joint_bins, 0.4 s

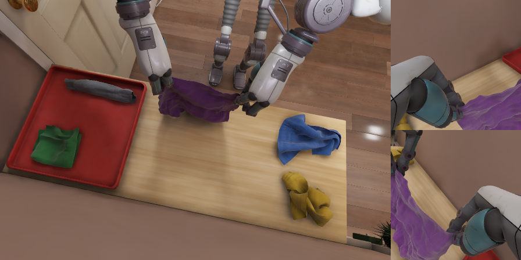R joints 109 68 -66 115 76 -71 26, 707 -290 263, 0 0 -100, 93 38 0, 0, tips 20 62 149, 34 68 156, 6 64 154. L joints 149 29 -118 114 66 -48 96, 719 -72 243, 1 -25 -97, -99 14 -4, 0, tips 21 -51 153, 30 -63 155, 5 -60 153. Torso joints 401. Base. Camera 980 -177 765, -29 -1 -96, -14 99 3

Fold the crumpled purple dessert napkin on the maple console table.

122 124 125 121 124 134 125 0 128 128 128 128 128 128 128 128 128 123 123 124 114 144 135 113 0 128 128 128 128 128 128 128 128 128 127 128 128 128
